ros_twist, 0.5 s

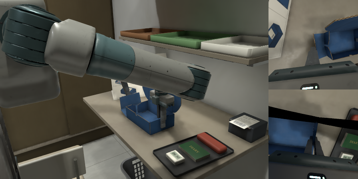R 583 10 40, 0 -1 -100, 5 -100 1, 9. L 567 332 88, 19 -19 -96, 4 -98 20, 0. Base. Camera 41 -753 581, 43 83 -35, 88 -48 -5

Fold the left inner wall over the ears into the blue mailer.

right_twist: {linear: {x: 0.000, y: 0.000, z: 0.000}, angular: {x: 0.00, y: 0.00, z: 0.00}}
right_gripper: {position: 0.000}
left_twist: {linear: {x: 0.001, y: -0.016, z: 0.012}, angular: {x: 0.03, y: 0.01, z: 0.00}}
left_gripper: {position: 0.000}
cmd_vel: {linear: {x: 0.000, y: 0.000}, angular: {z: 0.000}}
